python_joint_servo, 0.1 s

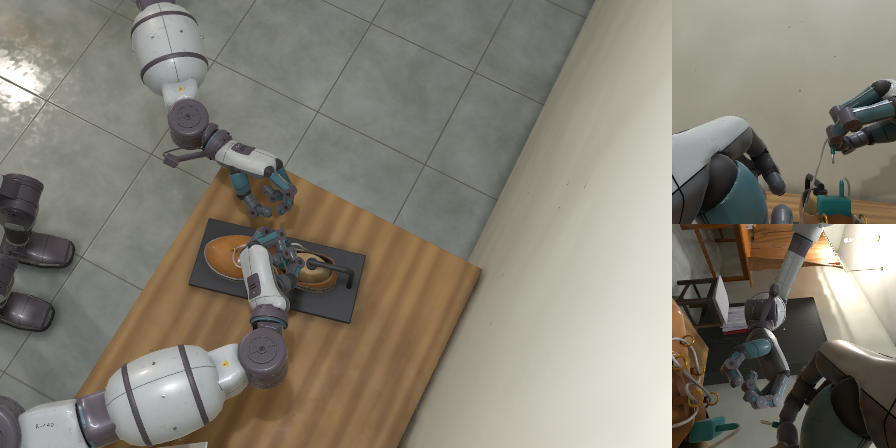R joints 97 39 -74 73 -27 63 41, 833 -45 188, 40 76 -51, -69 62 37, 0, tips 24 48 133, 28 67 136, 9 56 79. L joints 78 47 -75 112 -27 -39 127, 787 31 119, 55 -62 -56, -79 -17 -59, 3, tips 24 -41 133, 27 -75 135, 9 -54 93. Torso joints 431. Base. Camera 934 -517 1613, -2 35 -94, 98 19 5
right.servo_j([1.691, 0.681, -1.284, 1.281, -0.477, 1.104, 0.721])
right.gripper.move(0.000)
right.move_thumb(0.024, 0.048, 0.133)
right.move_index(0.028, 0.067, 0.136)
right.move_middle(0.009, 0.056, 0.079)
left.servo_j([1.363, 0.826, -1.314, 1.954, -0.474, -0.678, 2.208])
left.gripper.move(0.003)
left.move_thumb(0.024, -0.041, 0.133)
left.move_index(0.027, -0.075, 0.135)
left.move_middle(0.009, -0.054, 0.093)
torso.move(0.431)
base.move(0.000, 0.000, 0.000)

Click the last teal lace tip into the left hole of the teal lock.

right.servo_j([1.729, 0.630, -1.302, 1.194, -0.541, 1.318, 0.590])
right.move_thumb(0.025, 0.055, 0.130)
right.move_index(0.029, 0.058, 0.131)
left.servo_j([1.358, 0.820, -1.312, 1.947, -0.480, -0.677, 2.209])
left.move_index(0.027, -0.074, 0.135)
left.move_middle(0.009, -0.054, 0.092)
